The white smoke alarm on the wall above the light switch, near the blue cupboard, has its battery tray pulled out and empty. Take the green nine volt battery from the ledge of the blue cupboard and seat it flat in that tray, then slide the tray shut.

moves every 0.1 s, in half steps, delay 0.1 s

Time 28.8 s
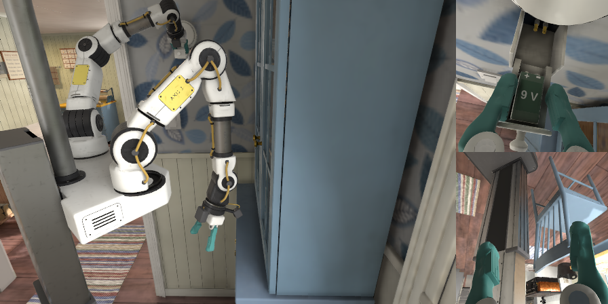C520 R477625397463591480561507421072e487501412 L450491544503565576600500496034e378490491

L493498499
L493488499
L493482499
L496478500
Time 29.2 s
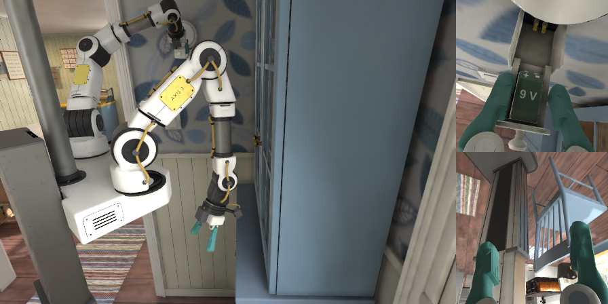C520 R477625397463591480561507421072e487501412 L450490544502565576600500497035e378490491

L497484499
hold
hold
hold
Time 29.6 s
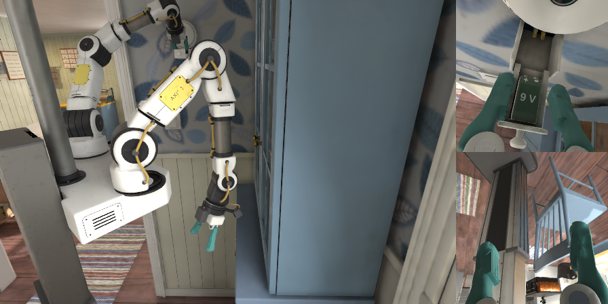C520 R477625397463591480561507421072e487501412 L450487544502566576600500497035e380490491

L497498499502500499466
hold
hold
hold
hold
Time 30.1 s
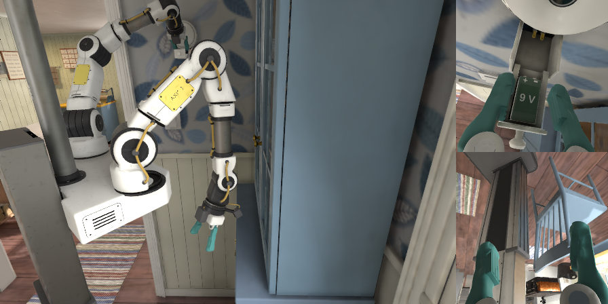C520 R477625397463591480561507421072e487501412 L450487544503565576600500497030e380490491

L496498497
hold
hold
L497504499
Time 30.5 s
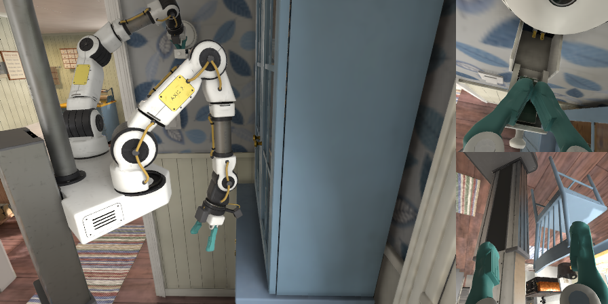C520 R477625397463591480561507421072e487501412 L450487544503565576600500497000e380490491

L496516500
L496524502
L496528502
L496524502498500501500
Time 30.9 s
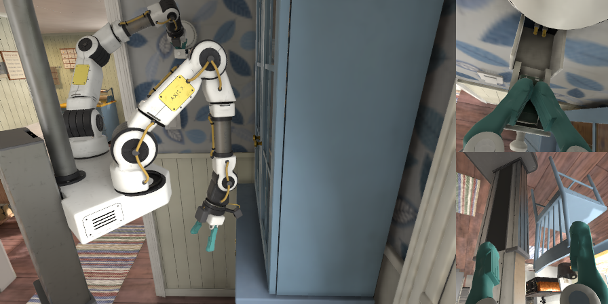C520 R477625397463591480561507421072e487501412 L450490545503564576600499497000e378490491

hold
L496508502
L496488500
L496472487500500500500
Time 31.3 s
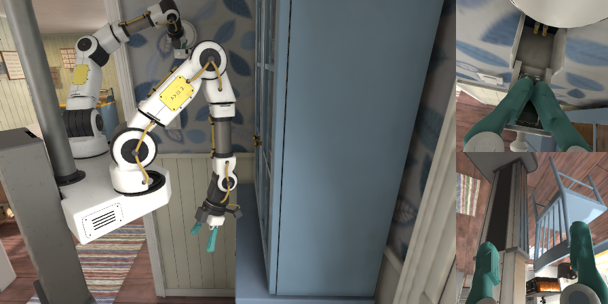C520 R477626397463591480561507421072e487501412 L450490544503564576600500497000e378490491

L495460462509500500500
L495466443513500500500
L495480443513500500500
L496492460511500499500
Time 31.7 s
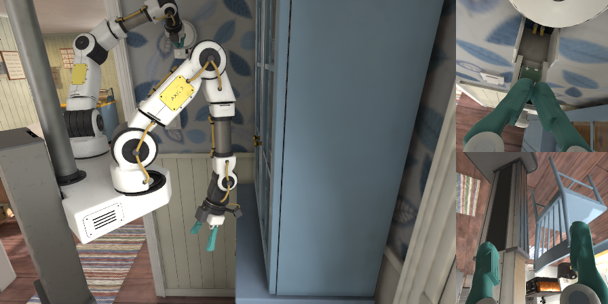C520 R477625397463591480561507421072e487501412 L449484538503560580600500497000e378488488

L498498481
hold
hold
hold
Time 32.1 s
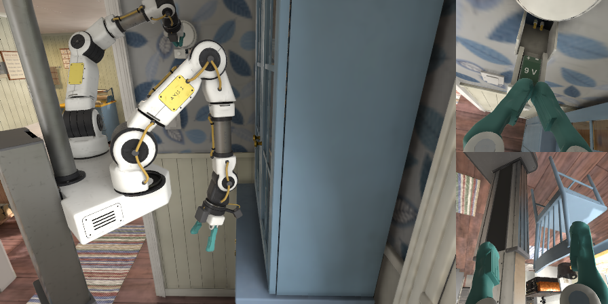C520 R477625397463591480561507421072e487501412 L449484534503558582600500497000e376487486

hold
hold
L496498495
hold
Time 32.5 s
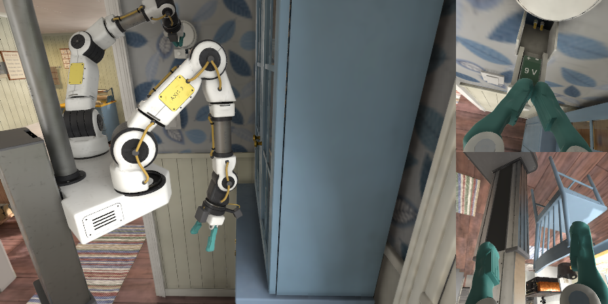C520 R477625397463591480561507421072e487501412 L449484534503558582600500497000e376487486

hold
hold
L494502487509500500500
L495504476518500500500
L493508463529500499500
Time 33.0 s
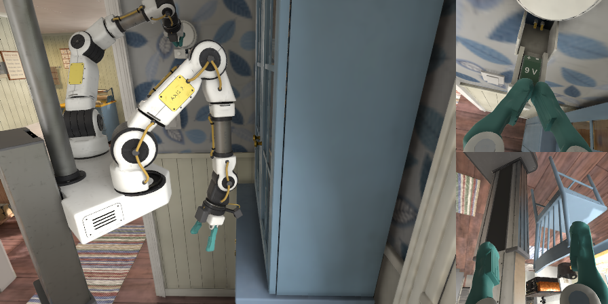C520 R477625397463591480561507421072e487501412 L449484533503555584600500497000e374486485

L496512460532500498500
L495530471526500499500
L498544492513500500500
L498540519504500500500
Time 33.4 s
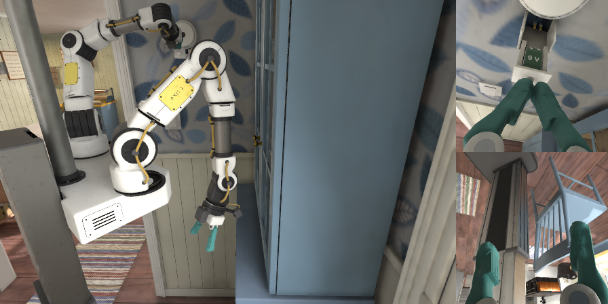C520 R477625397463591480561507421072e487501412 L449487527503540592600500497000e371486484

L499520538
L497506548
L497500548
L497500553
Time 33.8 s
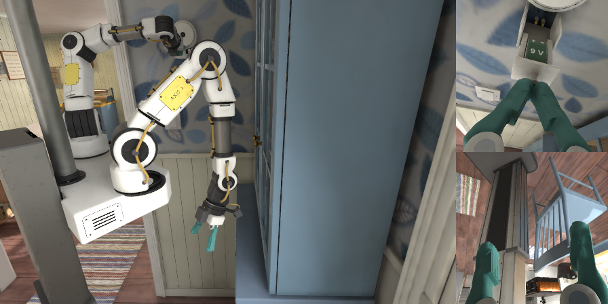C520 R477625397463591480561507421072e487501412 L449492532503537593600500497000e370487486

L497500557
L496500555
L496500551
L496500542
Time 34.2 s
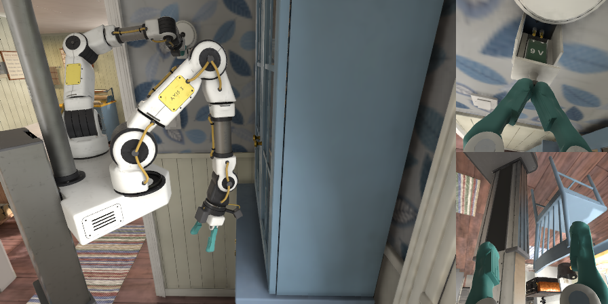C520 R477625397463591480561507421072e487501412 L450492541503538593600500496000e370488488

L495500536
hold
L494500520
hold
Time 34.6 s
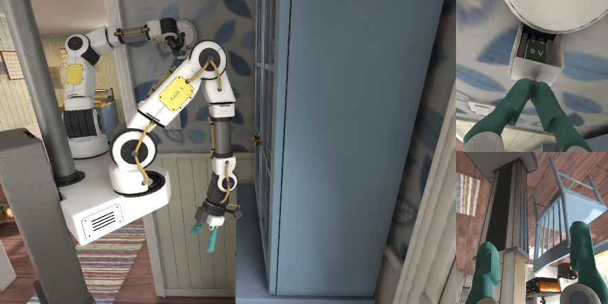C520 R477626396463591480561508421072e487501412 L450492545504538593600500496000e371489489

hold
L495502498
L493500477500498500540
L494494445500498500540e495486476
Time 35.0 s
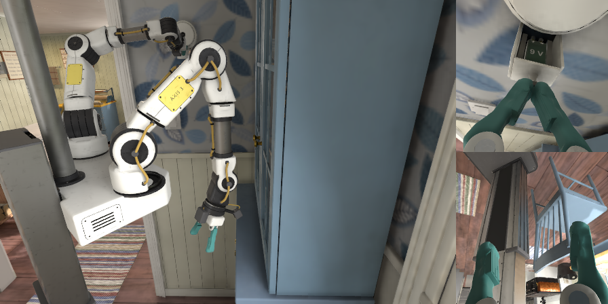C520 R477625397463591480561507421072e487501412 L450492545503538593600500496000e371489489

L493484421500500500540
L496480422500500500540
L497482439500500500540
L499490470500498500532
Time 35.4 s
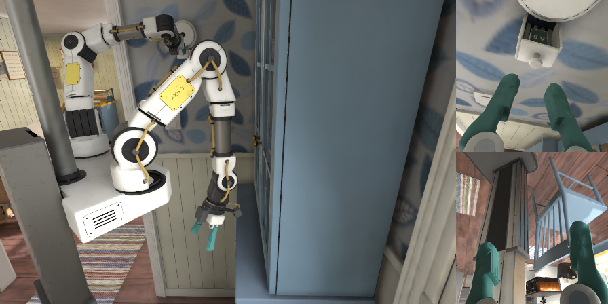C520 R477625397463591480561507421072e487501412 L449491534503537593600500496040e369487485

R499498503 L497496490
hold
hold
hold
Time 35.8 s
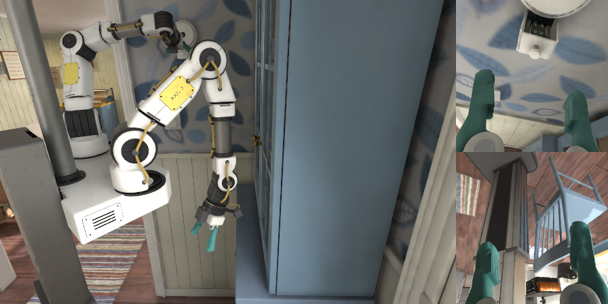C520 R477625397463591480561507421072e487501412 L449489530503537593600500497072e370486484

hold
hold
hold
hold
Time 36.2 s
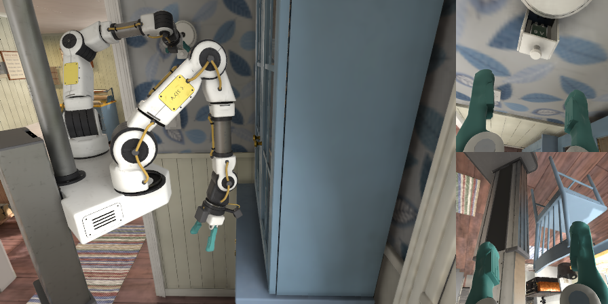C520 R477625397463591480561507421072e487501412 L449489530503537593600500497072e370486484

hold
hold
hold
L497498499
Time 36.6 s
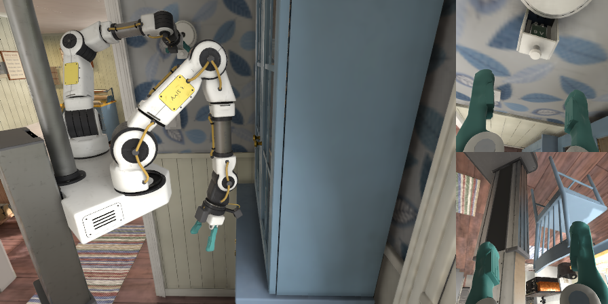C520 R477625397463591480561507421072e487501412 L449489530503537593600500497072e370486484

L498498501
hold
hold
hold
hold
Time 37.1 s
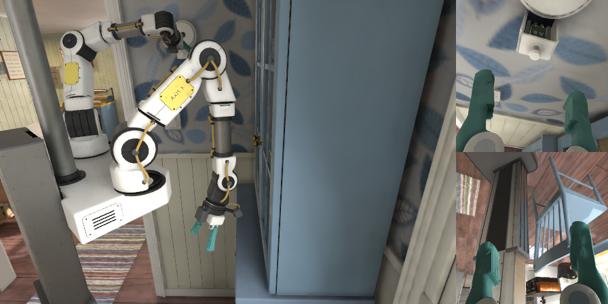C520 R477625397463591480561507421072e487501412 L449489531502538593600500497072e370486484

hold
hold
hold
hold
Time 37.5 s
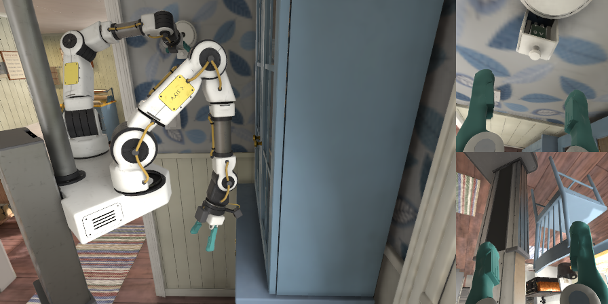C520 R477625397463591480561507421072e487501412 L449489531503537593600500497072e370486484

hold
hold
hold
hold
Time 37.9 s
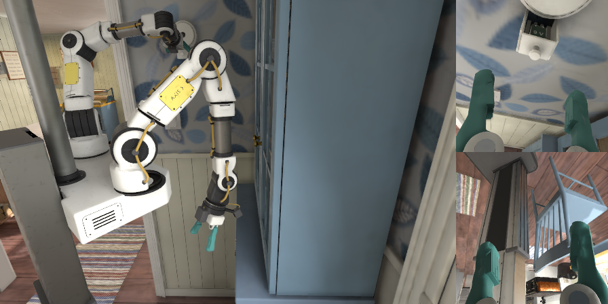C520 R477625397463591480561507421072e487501412 L449489531503538593600500497072e370486484

done
